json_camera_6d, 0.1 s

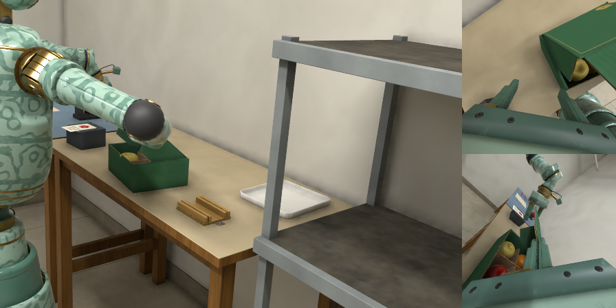R -293 -111 1696, -40 -25 88, 40 -91 -7, 3. L -424 -147 1947, 36 83 42, -10 48 -87, 79. Base. Camera 1472, 8 -95 -30
{"right": {"position": [-0.293, -0.111, 1.696], "rotation": [-0.825, -0.328, -0.461, 0.404, -0.912, -0.074], "gripper": 0.003}, "left": {"position": [-0.424, -0.147, 1.947], "rotation": [0.927, -0.273, -0.259, -0.101, 0.482, -0.870], "gripper": 0.079}, "base": [0.000, 0.000, 0.000]}

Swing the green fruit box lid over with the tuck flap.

{"right": {"position": [-0.297, -0.100, 1.698], "rotation": [-0.891, -0.142, -0.432, 0.241, -0.953, -0.184], "gripper": 0.004}, "left": {"position": [-0.417, -0.151, 1.949], "rotation": [0.894, -0.121, -0.431, -0.327, 0.482, -0.813], "gripper": 0.088}, "base": [0.000, 0.000, 0.000]}
